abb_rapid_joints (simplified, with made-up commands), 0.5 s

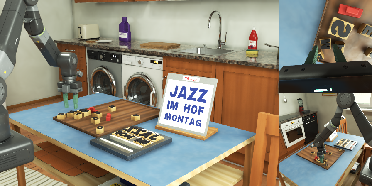R joints -26 45 93 0 42 1, 513 145 58, 0 0 -100, 42 -91 0, 41. Torso joints 462. Base. Camera -381 -1232 530, 68 69 -25, 71 -71 -1
MoveAbsJ [-25.6,44.6,93.5,0.1,41.8,0.8], v10, fine, tool0;
g_MoveTo 41.1;
Set_torso [461.8];
Set_base [0.0,0.0,0.0];

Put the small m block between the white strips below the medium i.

MoveAbsJ [-25.6,46.8,93.5,0.1,39.6,0.8], v30, fine, tool0;
Set_base [-0.2,-0.2,0.0];
